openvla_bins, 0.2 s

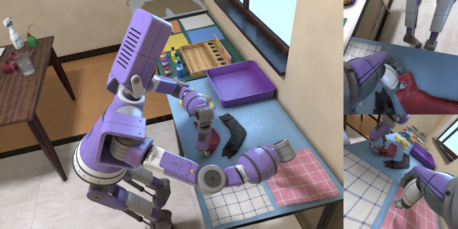R 389 213 1234, 13 74 66, -20 -63 75, 48, tips 15 15 124, 21 78 126, 4 79 125, -12 79 122. L 167 163 1439, 36 38 85, 36 -90 25, 24, tips 15 -28 124, 21 -67 126, 4 -66 126, -12 -66 122. Base. Camera 1876, -13 -74 -66

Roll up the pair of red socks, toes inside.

128 128 128 128 128 128 128 128 128 128 128 128 128 128 128 128 128 128 128 129 129 129 116 125 134 59 129 127 128 128 128 128 128 129 128 128 129 128 128 128 128
